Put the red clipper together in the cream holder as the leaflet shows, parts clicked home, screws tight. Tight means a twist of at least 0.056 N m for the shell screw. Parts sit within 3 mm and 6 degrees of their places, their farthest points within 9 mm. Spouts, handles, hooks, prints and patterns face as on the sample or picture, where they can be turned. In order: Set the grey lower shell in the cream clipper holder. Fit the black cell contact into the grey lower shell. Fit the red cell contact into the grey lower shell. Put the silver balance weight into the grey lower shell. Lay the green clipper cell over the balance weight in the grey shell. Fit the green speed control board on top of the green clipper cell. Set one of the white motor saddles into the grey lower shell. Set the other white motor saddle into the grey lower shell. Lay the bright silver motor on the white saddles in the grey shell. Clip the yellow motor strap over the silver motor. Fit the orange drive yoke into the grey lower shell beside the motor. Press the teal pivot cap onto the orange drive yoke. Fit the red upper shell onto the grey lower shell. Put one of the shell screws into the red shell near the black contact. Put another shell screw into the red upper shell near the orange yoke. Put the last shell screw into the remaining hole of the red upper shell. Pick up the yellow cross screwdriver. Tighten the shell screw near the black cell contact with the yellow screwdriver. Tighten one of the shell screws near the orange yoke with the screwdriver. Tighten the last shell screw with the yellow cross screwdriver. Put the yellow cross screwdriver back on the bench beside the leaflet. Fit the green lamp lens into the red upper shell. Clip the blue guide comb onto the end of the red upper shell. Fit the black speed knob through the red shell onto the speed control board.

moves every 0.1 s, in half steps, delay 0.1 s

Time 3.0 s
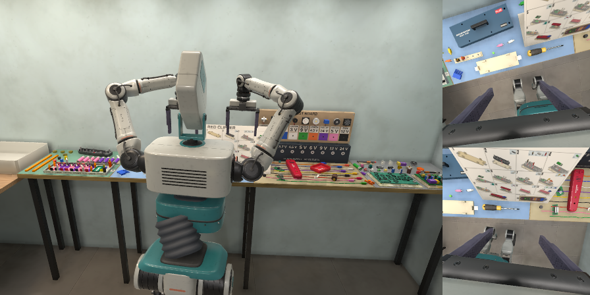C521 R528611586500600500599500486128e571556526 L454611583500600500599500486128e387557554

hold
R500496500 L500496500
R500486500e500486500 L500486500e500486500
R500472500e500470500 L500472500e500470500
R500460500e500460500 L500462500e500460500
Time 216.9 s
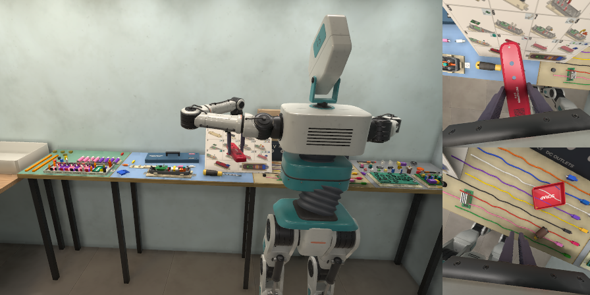C521 R640657595500600500597500525013e715593586 L519640595502600500596498528058e468580539

L376524516501450503500
L375526518501450503500
L375526518499450504500e503520478
L377526519499452504500e502514487
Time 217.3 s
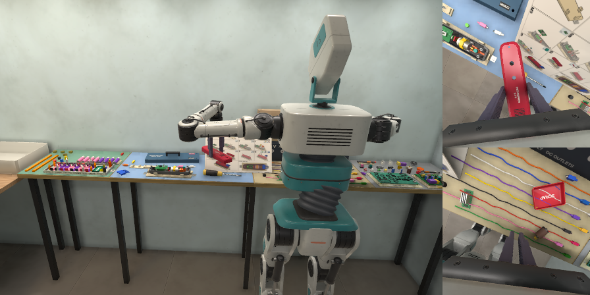C521 R640657595500600500597500525013e715593586 L496645597502600500581499559058e468589527

L376526521501452503500e501504496
L374526519501452503500e499494509
L375524518501452503500
L375524518499452504500
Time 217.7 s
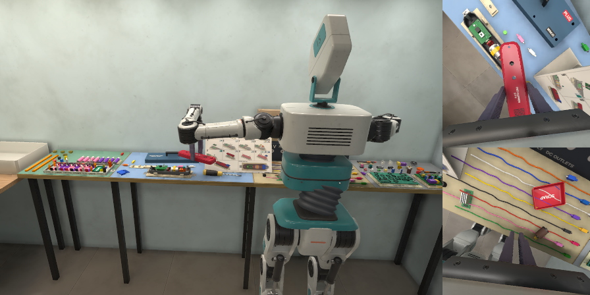C521 R640657595500600500597500525013e715593586 L466652601502600500549500587058e468590527

L377524519499452504500
L387522518501456503500
L402520517501462503500
L435522512501476506500
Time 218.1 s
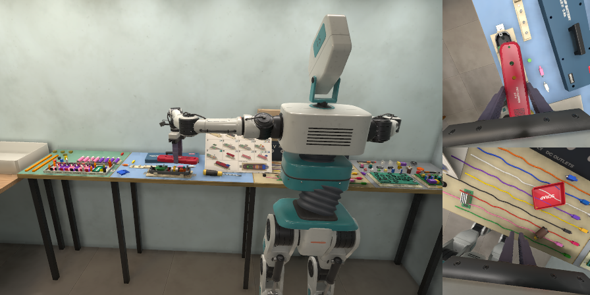C521 R640657595500600500597500525013e715593586 L441658604502600499515500599058e468584535

L468522508
L488514504501498503500
hold
hold
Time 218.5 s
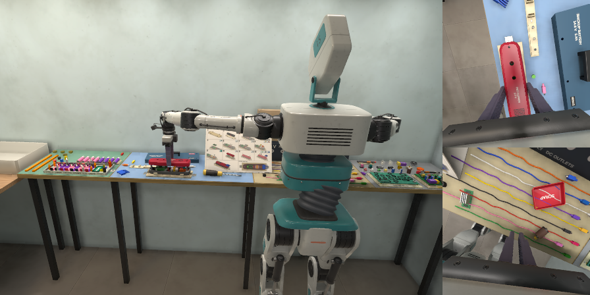C521 R640657595500600500597500525013e715593587 L432662606500600500503500600058e469581542

hold
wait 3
L499506497
L501514496
L501520496499502502500
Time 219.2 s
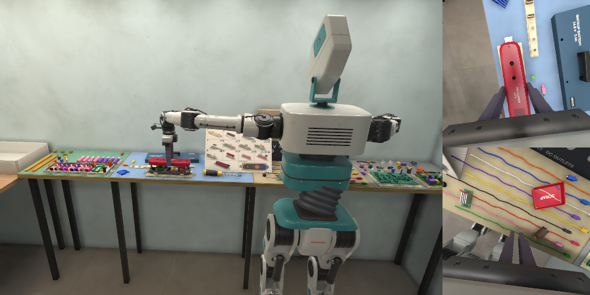C521 R640657595500600500597500525013e715593587 L432663606500600500503500600058e469581542

L499520497
L500520500
L500520500
L500518500
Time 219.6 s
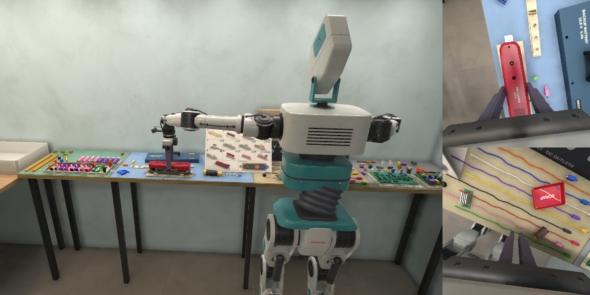C521 R640657595500600500597500525013e715593587 L432667605499600499504501600058e469582542

L500516500
L500510500
L500508500501500498500
hold
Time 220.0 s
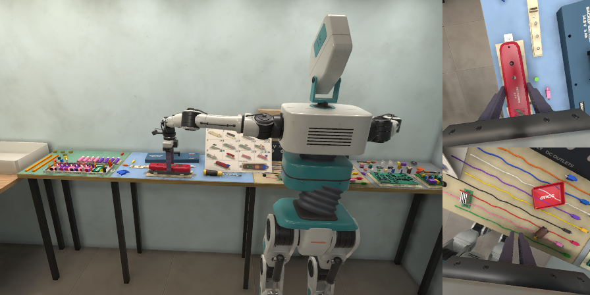C521 R640657595500600500597500525013e715593587 L432670605498600499504501600058e469582543

hold
L501504498
L499500497501498498500
hold
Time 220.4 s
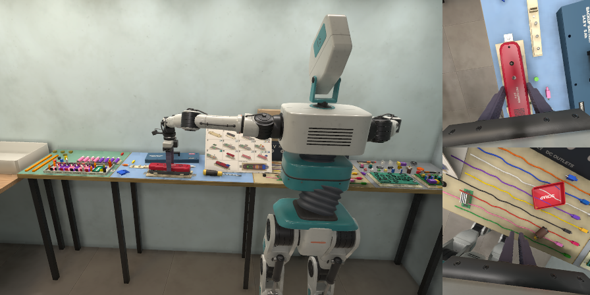C521 R640657595500600500597500525013e715593586 L432670605498600500504501600058e469582543

hold
L500502500
hold
L500504500
